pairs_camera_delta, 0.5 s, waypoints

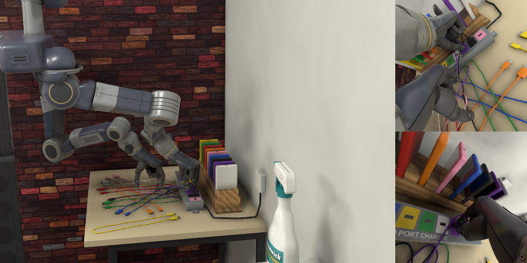R -21 197 1896, 11 98 19, 98 -7 -19, 0, tips 10 40 124, 16 55 126, 7 45 63, -10 43 56, -22 42 51. L -174 190 1918, -6 95 32, -98 1 -22, 50, tips 15 -2 125, 15 -90 125, 6 -44 74, -10 -40 66, -21 -39 60. Base. Camera 739, -1 -97 -26

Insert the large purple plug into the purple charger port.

R: position x=-1 y=-20 z=-7 rotation rx=-0.3 ry=-0.1 rz=+0.1 grip=+12 thumb thumb_x=+6 thumb_y=-14 thumb_z=+0 index index_x=-2 index_y=+11 index_z=-2 middle middle_x=+0 middle_y=-1 middle_z=+11 ring ring_x=+0 ring_y=-2 ring_z=+7 little little_x=+1 little_y=-3 little_z=+9 | L: position x=-1 y=+0 z=-1 rotation rx=+0.1 ry=+0.0 rz=+0.0 grip=-30 thumb thumb_x=+1 thumb_y=-22 thumb_z=-18 index index_x=+2 index_y=+23 index_z=-17 middle middle_x=+0 middle_y=+0 middle_z=+0 ring ring_x=+0 ring_y=-1 ring_z=+0 little little_x=+0 little_y=+0 little_z=+0 | base forward=+0 left=+0 turn_left=+0.0
